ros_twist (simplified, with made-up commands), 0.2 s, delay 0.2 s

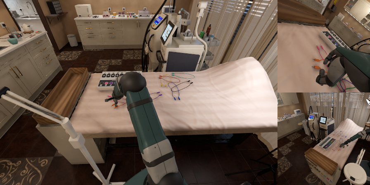R 704 -70 90, 1 8 -100, 97 -24 -1, 11, tips 17 27 105, 18 63 106, 6 44 73. Base. Head -31 41. Camera 12 129 809, 65 -39 -65, -52 -85 0

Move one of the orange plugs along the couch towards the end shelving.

twist: {linear: {x: 0.038, y: -0.024, z: -0.090}, angular: {x: 0.00, y: -0.01, z: -0.01}}
gripper: {position: 0.016}
thumb: {thumb_x: 0.000, thumb_y: 0.000, thumb_z: 0.000}
index: {index_x: 0.000, index_y: 0.000, index_z: 0.000}
middle: {middle_x: 0.000, middle_y: 0.000, middle_z: 0.000}
cmd_vel: {linear: {x: 0.000, y: 0.000}, angular: {z: 0.00}}
head: {pan: 0.00, tilt: 0.00}
